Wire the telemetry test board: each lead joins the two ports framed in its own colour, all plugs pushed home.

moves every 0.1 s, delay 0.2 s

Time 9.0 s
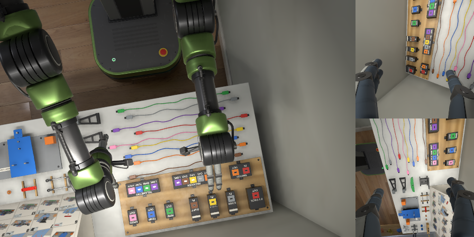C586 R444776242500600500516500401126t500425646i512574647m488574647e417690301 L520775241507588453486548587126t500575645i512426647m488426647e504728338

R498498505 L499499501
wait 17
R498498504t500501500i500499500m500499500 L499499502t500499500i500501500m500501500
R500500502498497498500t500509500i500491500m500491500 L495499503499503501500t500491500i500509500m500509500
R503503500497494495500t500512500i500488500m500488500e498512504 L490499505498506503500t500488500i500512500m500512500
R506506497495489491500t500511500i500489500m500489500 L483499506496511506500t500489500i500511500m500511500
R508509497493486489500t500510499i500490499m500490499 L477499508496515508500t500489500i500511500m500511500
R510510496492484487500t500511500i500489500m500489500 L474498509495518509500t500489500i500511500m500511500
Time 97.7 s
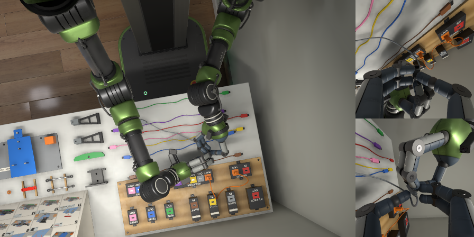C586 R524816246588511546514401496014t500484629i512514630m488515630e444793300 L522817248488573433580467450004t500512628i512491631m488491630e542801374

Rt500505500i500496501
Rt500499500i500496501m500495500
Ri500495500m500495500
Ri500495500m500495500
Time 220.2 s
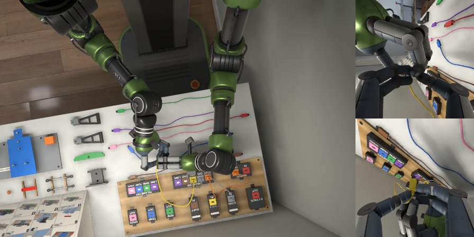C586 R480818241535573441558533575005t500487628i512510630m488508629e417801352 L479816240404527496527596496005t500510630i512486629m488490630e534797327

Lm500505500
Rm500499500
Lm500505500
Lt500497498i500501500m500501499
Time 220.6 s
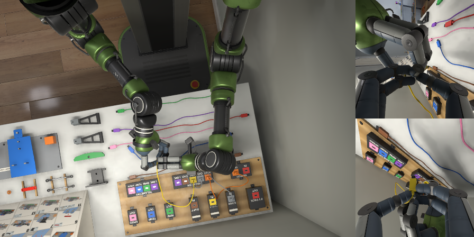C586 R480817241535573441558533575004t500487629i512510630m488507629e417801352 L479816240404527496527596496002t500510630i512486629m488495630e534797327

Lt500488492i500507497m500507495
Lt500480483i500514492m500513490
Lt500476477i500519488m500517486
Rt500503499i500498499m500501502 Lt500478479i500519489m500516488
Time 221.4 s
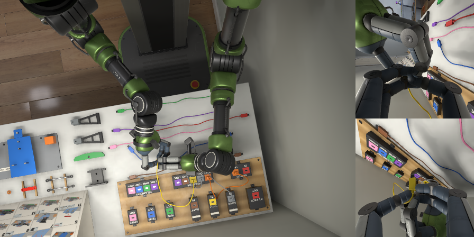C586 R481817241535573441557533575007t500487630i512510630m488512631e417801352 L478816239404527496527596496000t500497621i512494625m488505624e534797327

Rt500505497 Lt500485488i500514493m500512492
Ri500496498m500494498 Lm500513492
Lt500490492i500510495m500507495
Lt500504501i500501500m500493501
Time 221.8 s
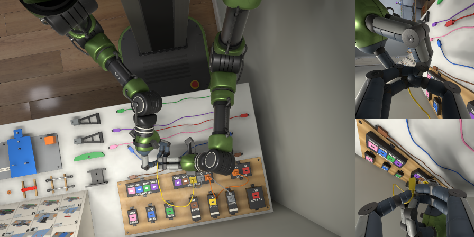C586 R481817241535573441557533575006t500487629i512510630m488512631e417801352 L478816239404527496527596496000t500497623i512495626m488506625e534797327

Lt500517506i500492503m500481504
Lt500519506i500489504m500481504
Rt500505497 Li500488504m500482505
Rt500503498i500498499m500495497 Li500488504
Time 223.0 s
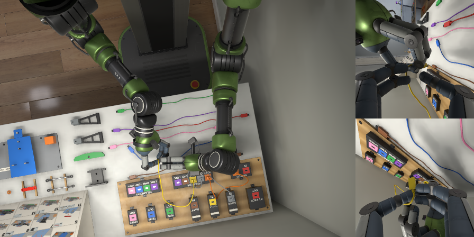C586 R480818241535573441558533575002t500490628i512510631m488506629e417801352 L482815239404527496527596496017t500517630i512480632m488485630e535797327

hold
hold
L511497502
L524495502
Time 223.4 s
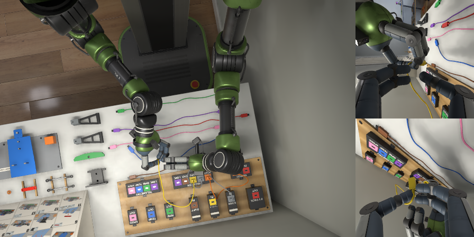C586 R480817241535573441558533575002t500489629i512510631m488507630e417801352 L485814239404527496527596496015t500517630i512484631m488485630e536797327

R498500501 L542492503
R495501500502498502500 L554490503499501501500
R487504499505495505500 L560489503
R478507498509492509500 L557489503500502501500
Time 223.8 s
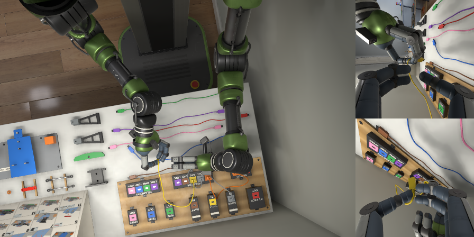C586 R480818241535573441557533575002t500489629i512510631m488507630e417801352 L494812240404527496527596497015t500517630i512485630m488485630e538797327

R470510498511490511500 L542492502500502501500
R466511497513489513500 L526495502
R464512497513488514500t500502499
R463512497514488514500i500496498m500499500
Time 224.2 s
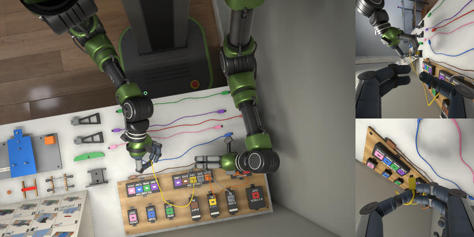C586 R473821240532582452547530583002t500489629i512510631m488507630e419801353 L511809241403526498526597496015t500517630i512485630m488485630e543796326

R463513498514487514500t500503498 L500499501
R463513498514487514500i500495498m500498499
R464513497514487515500t500504498
R464512497514487515500i500494497m500498499
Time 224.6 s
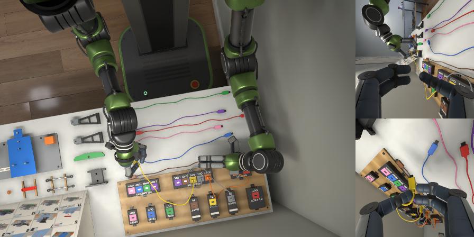C586 R460825239524593470530522593002t500489629i512510631m488506630e423802351 L513809241403525498525597495015t500517630i512485630m488485630e544796325

R464513497514488515500
R465513497514488514500t500504498
R470515498512490512500
R477517499509492509500t500502499i500495498m500501501
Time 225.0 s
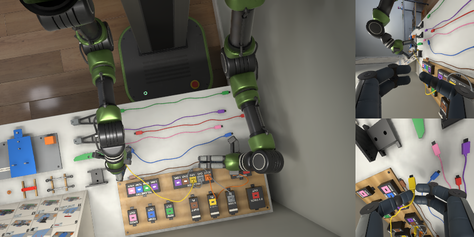C586 R448830238510599489513510599000t500490628i512510631m488505629e427802344 L513809241403525498526597495015t500517630i512485630m488485630e544796325

R486520500506495506500i500496498m500502501
R493522500t500501500
R498522501
R500521501
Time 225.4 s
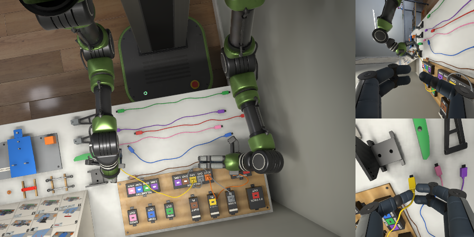C586 R440836238501600500503500600001t500490629i512510631m488505629e428803338 L513809241403525498526597495015t500517630i512485630m488485630e544796325

R502516501
R503513501
R503510501
R503509501
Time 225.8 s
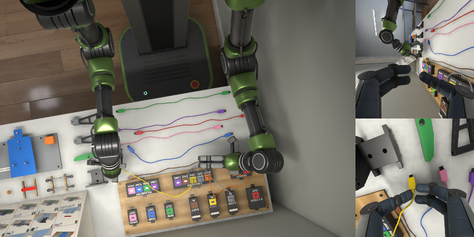C586 R440843238500600500503500600002t500489629i512510631m488506630e428803339 L513809241403525498526597495015t500517630i512485630m488485630e544796325

R503508501
R503506501
R502504501t500502499
hold
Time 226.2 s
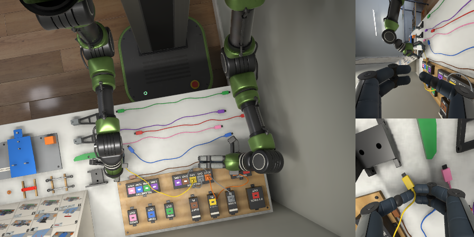C586 R441846238500600500503500600000t500490629i512507630m488506630e428803340 L513809241403525498526597495015t500517630i512485630m488485630e544796325

hold
Rm500499500
hold
hold
R499499500499505500500
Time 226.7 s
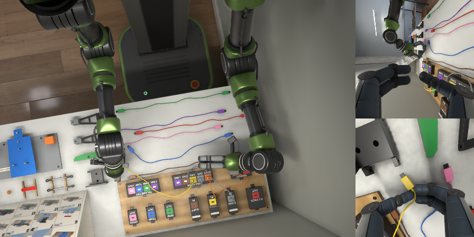C586 R442847238500600500503500600000t500491629i512507630m488506630e428803340 L513809241403525498526597495015t500517630i512485630m488485630e544796325

R499499500499511500500
R500499500500517500500
R500500499500521500500
R500499499500522500500
R499499499500523500500
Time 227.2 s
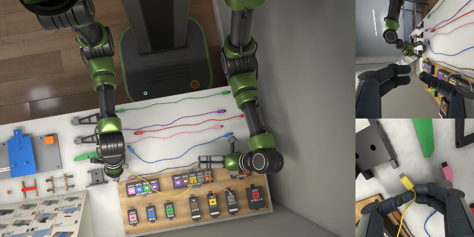C586 R442847238500600500513500599000t500491629i512507630m488506630e428803340 L513809241403525498526597495015t500517630i512485630m488485630e544796325

R499499500500523500500
R499500500500523500500
R499500500500522500500
R499499500500522500500
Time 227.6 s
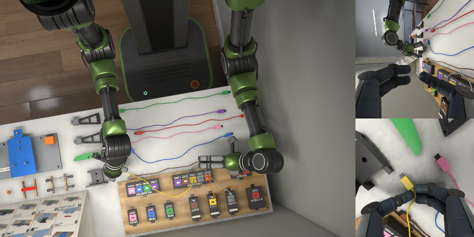C586 R441847237500600500539500592000t500491629i512507630m488506630e428803337 L513809241403525498526597495015t500517630i512485630m488485630e544796325

R499499501500521500500
R499499501500518500500
R500499501500512500500
hold
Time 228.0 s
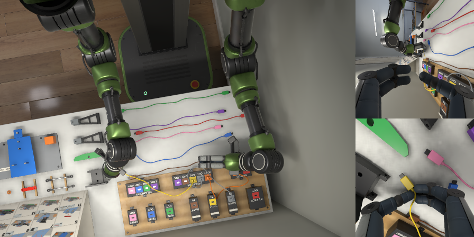C586 R441847237500600500559500581000t500491629i512507630m488506630e429802334 L513809241403525498526597495015t500517630i512485630m488485630e544796325

hold
hold
hold
Rt500500499m500501500
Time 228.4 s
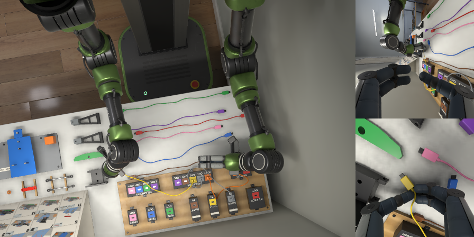C586 R441847237500600500569500572000t500491629i512507630m488506630e430802332 L513809241403525498526597495015t500517630i512485630m488485630e544796325

Rt500495501i500505501m500506501
Rt500490501i500510501m500511501
Rt500489501i500512501m500512500
Rm500509500
hold
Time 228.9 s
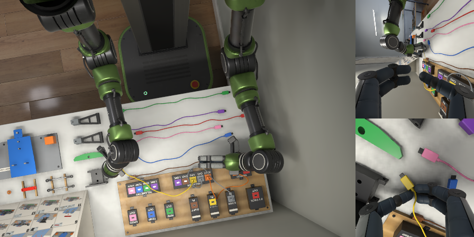C586 R441847237500600500569500572007t500487629i512510630m488511630e430802332 L513809241403525498525597495015t500517630i512485630m488485630e544796325

Rt500499500
hold
hold
hold
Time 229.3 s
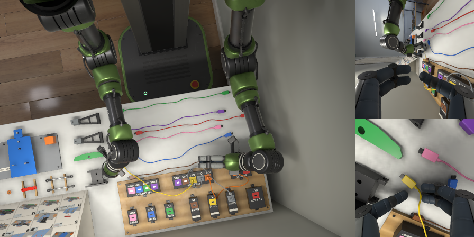C586 R441847237500600500569500572023t500479629i512519631m488519631e430802332 L513809241403525498526597495015t500517630i512485630m488485630e544796325

hold
hold
hold
hold
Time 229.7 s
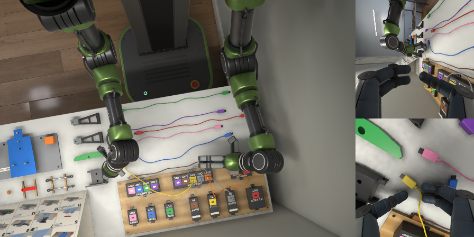C586 R441847237500600500569500572023t500479629i512519631m488519631e430802332 L513809241403525498526597495015t500517630i512485630m488485630e544796325

hold
hold
R500498501
R500494501
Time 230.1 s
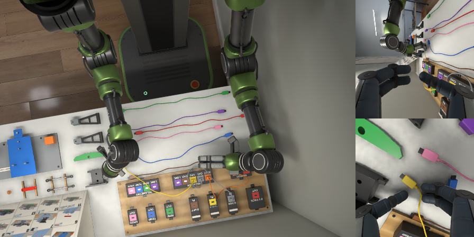C586 R441847237500600500569500572023t500479629i512519631m488519631e430802332 L513809241403525498526597495015t500517630i512485630m488485630e544796325

R499490501500498500500t500501500i500499500m500499500
R498487501500494500500
R496488501500489500500
R494490502500483501500
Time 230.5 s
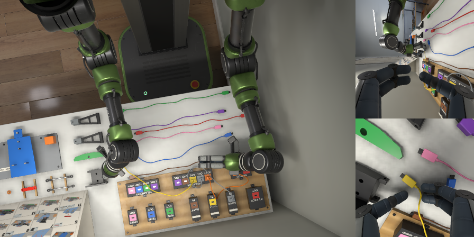C586 R441846237500600500569500573023t500479629i512519631m488519631e430802332 L513809241403525498525597495015t500517630i512485630m488485630e544796325

R493491503500479500500
R493492503500477500500
R493492503499477500500
R493493503499476500500
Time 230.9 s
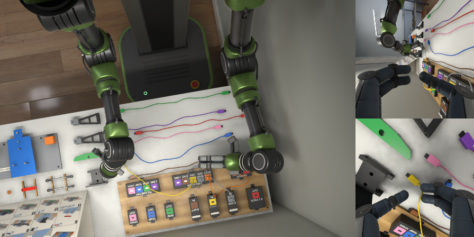C586 R440842237500600500556500583021t500480629i512518631m488519630e429802334 L513809241403525498525597495015t500517630i512485630m488485630e544796325

R493493503499477500500
R493493503500479500500
R495495503500484500500
hold
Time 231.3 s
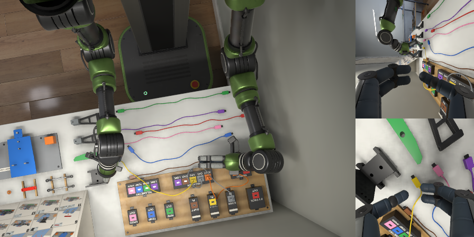C586 R437840238500600500531500595021t500480629i512518631m488519630e428803338 L513809241403525498525597495015t500517630i512485630m488485630e544796325

R499498501
hold
hold
R499508503500498500500
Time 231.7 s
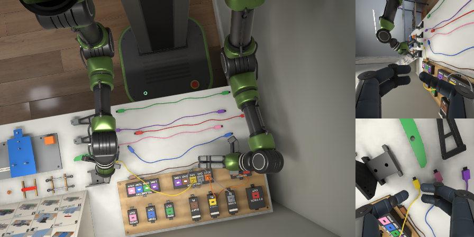C586 R436839239500600500517500599021t500480629i512518631m488519630e428803340 L513809241403525498526597495015t500517630i512485630m488485630e544796325

R499517505500496500500
R499522505500495500500
R499521504500496500500
R499518502
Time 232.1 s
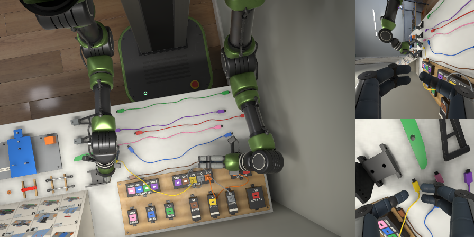C586 R436842239500600500514500599021t500480629i512518631m488519630e428802341 L513809241403525498526597495015t500517630i512485630m488485630e544796325

R499514501
R500509501
hold
hold
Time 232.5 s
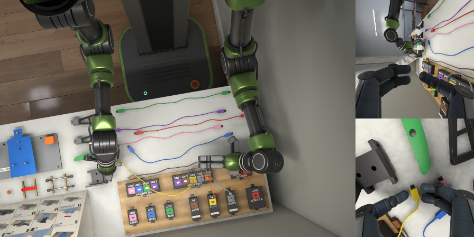C586 R435848240500600500512500599021t500481629i512518631m488519630e428802342 L513809241403525498526597495015t500517630i512485630m488485630e544796325

Rt500503501i500496500m500496500
Ri500495500m500495500
Rt500504501i500495500
Rt500503501i500495500m500495500
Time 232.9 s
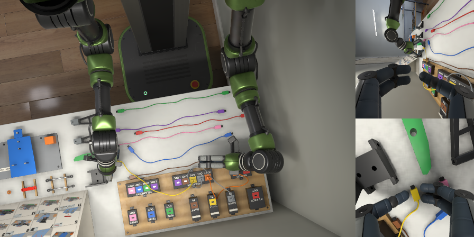C586 R435848239500600499512501599019t500481628i512518631m488518631e428802343 L513809241403525498525597495015t500517630i512485630m488485630e544796325

Rt500503501i500495500m500495500
Rt500499501i500495500m500499500
Rt500500501i500500499
Rt500502499i500499499m500498499
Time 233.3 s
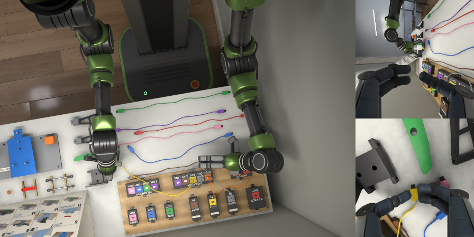C586 R436848239500600499512501599010t500485629i512512631m488513631e428802342 L513809241403525498525597495015t500517630i512485630m488485630e544796325

Rt500505498i500498498m500496498
hold
Ri500496498
hold
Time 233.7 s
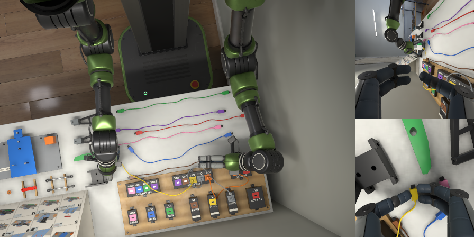C586 R436848239500600499512501599009t500486628i512512630m488513630e428802343 L513809241403525498525597495015t500517630i512485630m488485630e544796325

hold
R500500502
R500497502
R500489502
R502479502499500499500
R507468501496502496500
R514462502493505493500
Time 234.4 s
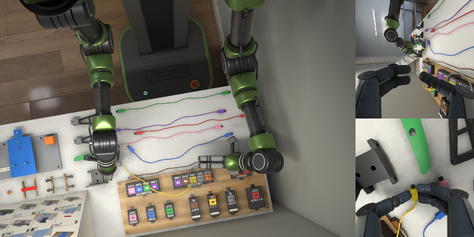C586 R436847240500600500512500599009t500486628i512512630m488513630e428802343 L513809241403525498526597495015t500517630i512485630m488485630e544796325

R520459502489508490500
R525459503487510488500
R530463503485511486500
R535469503485511486500
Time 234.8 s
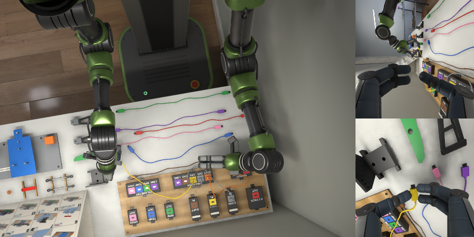C586 R440836240506600493516506598009t500486628i512512630m488513630e427802344 L513809241403525498525597495015t500517630i512485630m488485630e544796325

R541477503484511486500
R545483503484510486500 L498500500
R548487503484510486500 L489501500
R549489503485510485500 L476503499
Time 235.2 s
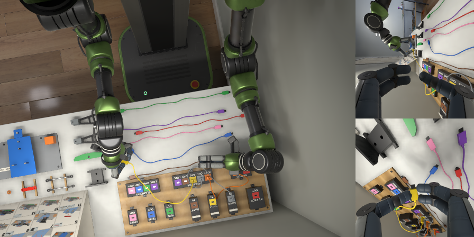C586 R451825240520595474531519593009t500486628i512512630m488513630e425802351 L513809241403525498525597495015t500517630i512485630m488485630e544796325

R549490502485511485500 L459506498
R548490503485511485500 L447508497
R541491502486509487500 L447508498
R532492502489507490500 L456507499
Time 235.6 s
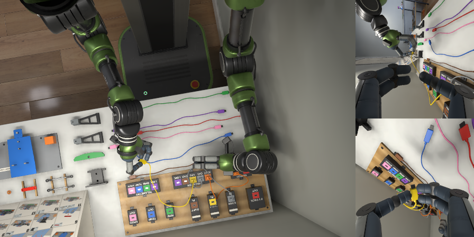C586 R468820241530584455546529584009t500486628i512512630m488513630e420801354 L506810240403525498525597495015t500517630i512485630m488485630e542796326

R519495501 L473504500
R510497501497502497500
hold
hold
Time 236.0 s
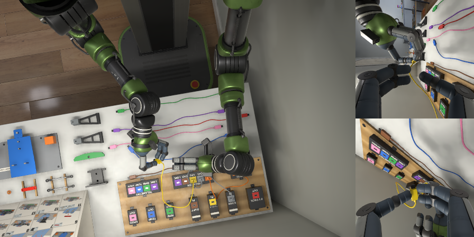C586 R480818241535573441557533575009t500486628i512512630m488513630e417801352 L491813239403526498526597495015t500517630i512485630m488485630e538797326

L500499501
hold
L496500501499500501500
L488502501496502502500
L480504501494503504500
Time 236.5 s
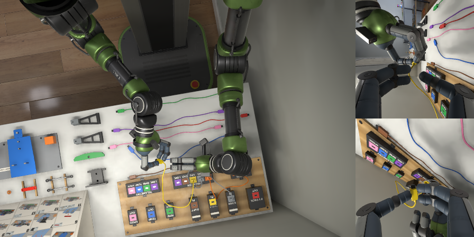C586 R480817241535572441558533575009t500486628i512512630m488513630e417801352 L490813239403525498526597495015t500517630i512485630m488485630e537797326

L475505501492503504500
L475505502493503504500
L479504502
L486502502
